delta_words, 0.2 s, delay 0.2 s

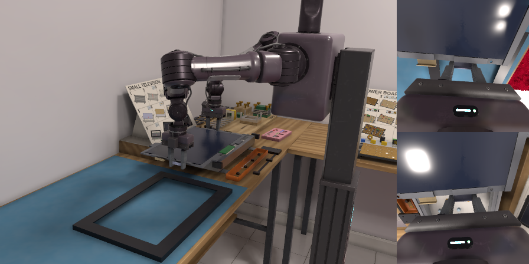R 89 531 1757, -1 100 -1, -89 0 46, 40. L -60 529 1299, 1 100 -1, 89 -1 -46, 40. Base. Camera 604, 1 29 96, 100 -3 0

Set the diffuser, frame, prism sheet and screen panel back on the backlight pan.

R right 38 away 92 tipright 1 close 40 L right 38 up 1 away 92 tipaway 1 cw 1 close 10 B500500500
